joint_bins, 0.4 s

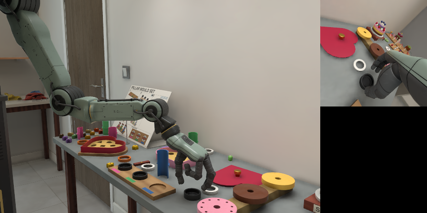R joints 77 22 72 -3 -57 6, 233 -637 855, 0 0 -100, 14 -99 0, 62, tips 19 16 149, 31 97 150, 8 96 150, -13 49 79. Torso joints 745. Base. Camera -575 -1049 1262, 82 55 -17, 55 -83 -1

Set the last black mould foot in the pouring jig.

128 128 113 127 144 132 138 128 128 128 128 128 128 128 128 128 128 128 128 128 128 128 128
